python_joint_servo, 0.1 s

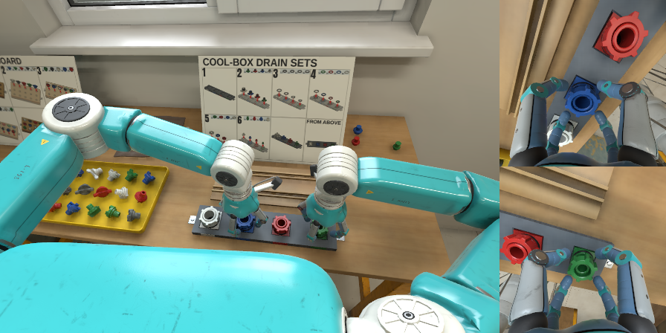R joints 56 66 -53 138 -100 95 24, 321 -243 46, 1 0 -100, -54 -84 -1, 52, tips 0 -32 123, 32 0 123, 0 32 123, -32 0 124. L joints 99 15 -86 98 -88 76 -9, 335 -59 42, 0 -1 -100, -36 -93 1, 59, tips 0 36 123, 36 0 123, 0 -37 123, -36 0 123. Torso joints 332. Base. Camera 33 -142 630, 62 11 -78, 8 -99 -8
right.servo_j([0.971, 1.150, -0.921, 2.411, -1.748, 1.656, 0.413])
right.gripper.move(0.052)
right.move_thumb(0.000, -0.032, 0.123)
right.move_index(0.032, 0.000, 0.123)
right.move_middle(0.000, 0.032, 0.123)
right.move_ring(-0.032, 0.000, 0.124)
left.servo_j([1.728, 0.264, -1.497, 1.718, -1.541, 1.330, -0.152])
left.gripper.move(0.059)
left.move_thumb(0.000, 0.036, 0.123)
left.move_index(0.036, 0.000, 0.123)
left.move_middle(0.000, -0.037, 0.123)
left.move_ring(-0.036, 0.000, 0.123)
torso.move(0.332)
base.move(0.000, 0.000, 0.000)

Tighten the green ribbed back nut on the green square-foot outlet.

right.servo_j([0.984, 1.159, -0.956, 2.413, -1.760, 1.630, -0.089])
right.move_middle(0.000, 0.033, 0.124)
left.servo_j([1.737, 0.259, -1.517, 1.712, -1.536, 1.309, 0.327])
left.move_thumb(0.000, 0.037, 0.123)
torso.move(0.336)
